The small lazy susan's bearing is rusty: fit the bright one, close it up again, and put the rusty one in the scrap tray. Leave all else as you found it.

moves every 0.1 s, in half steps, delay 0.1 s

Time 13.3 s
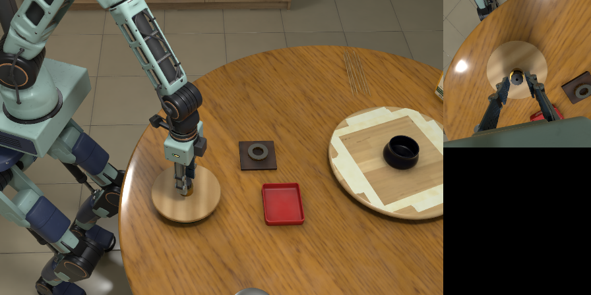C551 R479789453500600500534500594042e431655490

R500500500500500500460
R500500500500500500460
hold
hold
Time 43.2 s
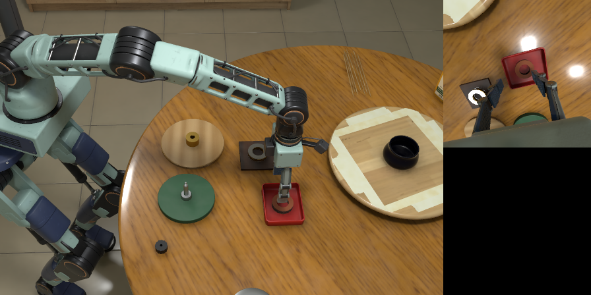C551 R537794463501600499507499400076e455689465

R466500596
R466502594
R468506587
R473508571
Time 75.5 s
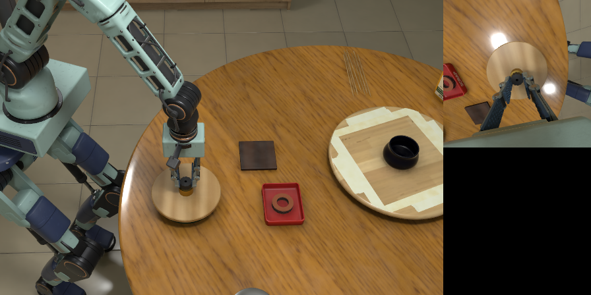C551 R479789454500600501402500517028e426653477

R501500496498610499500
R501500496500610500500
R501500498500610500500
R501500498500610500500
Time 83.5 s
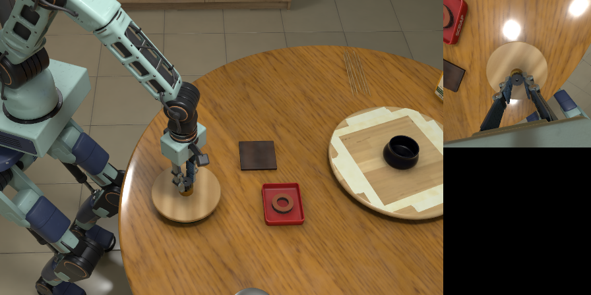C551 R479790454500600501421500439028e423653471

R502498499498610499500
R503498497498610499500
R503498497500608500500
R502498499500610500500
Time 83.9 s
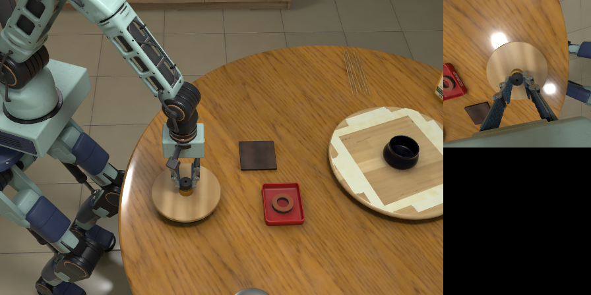C551 R479790453500600501401500517028e426653477

R501498498500610500500e510500525
R501498498500610500500
R501498498500610500500
R501498498500610500500
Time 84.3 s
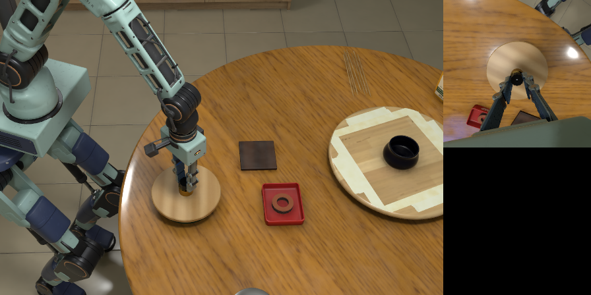C551 R479790453500600500455500589028e428653483

R501498498500608500500
R501498498502592501500
R501498498502572501500
R498500499499550502500
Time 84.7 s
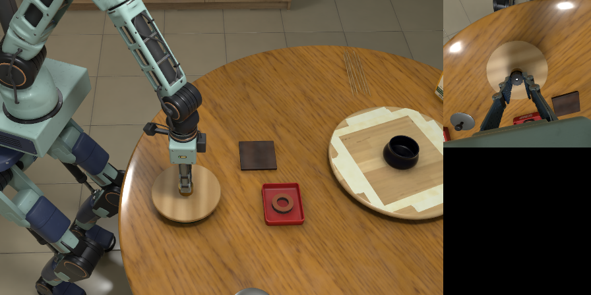C551 R479789453500600501520499598029e431654488

R498500499498528499500
R500500500500512500500
hold
hold
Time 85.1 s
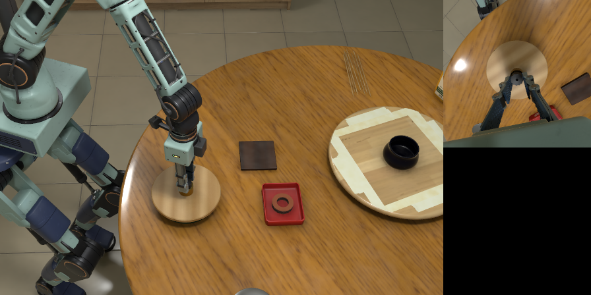C551 R479789453500600500533500595028e431655489

R500500500500502500531
hold
hold
hold
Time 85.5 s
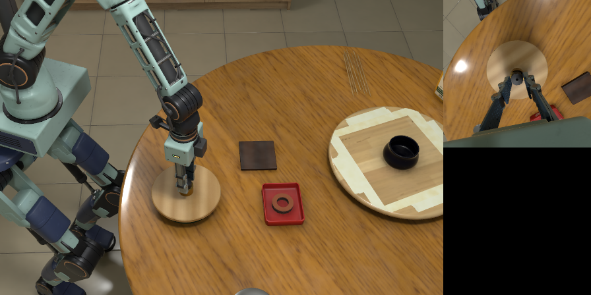C551 R479789453500600500533500594043e431655490

hold
hold
R498498499
R498486499
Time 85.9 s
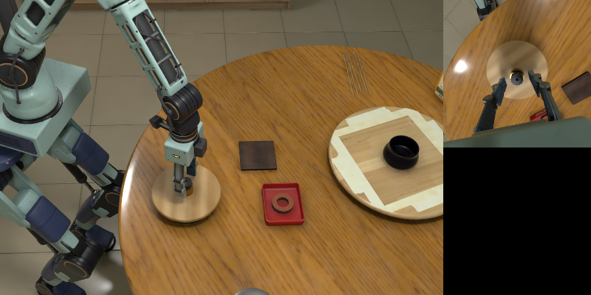C551 R479789453500600500533500594060e431655490

R500470500
R498446501500498500500e462476504
R491428504500496500540
R477416510500488500540
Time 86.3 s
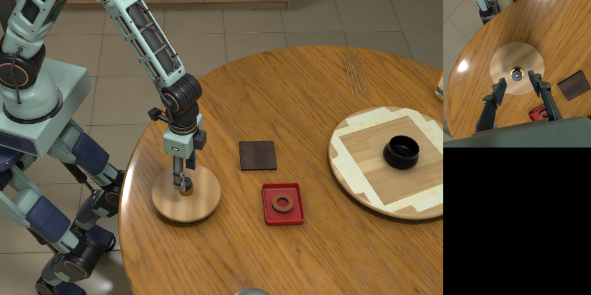C551 R478778453500600500532500595060e423650491

R462416519499480502540
R457426522499476502540
R457442520499474502540
R469460514500478500540
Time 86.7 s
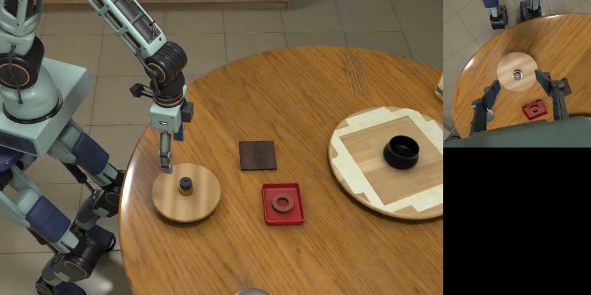C551 R470762457500600499515501599106e406642492

R478476511502486501532
R490490506501494502500
hold
hold
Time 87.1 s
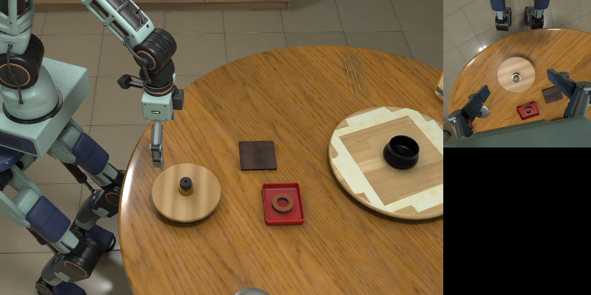C551 R467759459500600500509500600138e401641492

hold
hold
hold
hold
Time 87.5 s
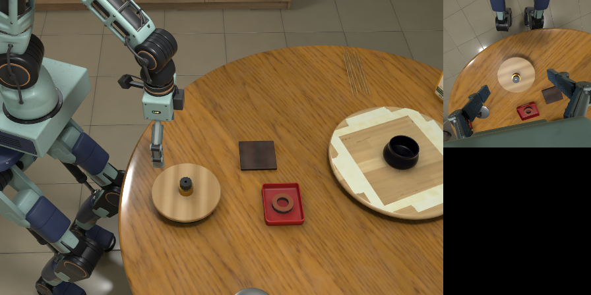C551 R467759459500600500509500600138e401641492

hold
hold
hold
hold
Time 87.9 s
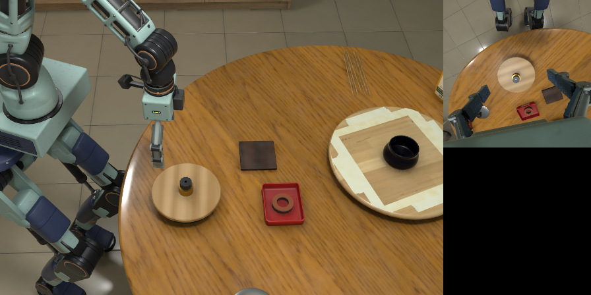C551 R467759459500600500509500600138e401641492

done
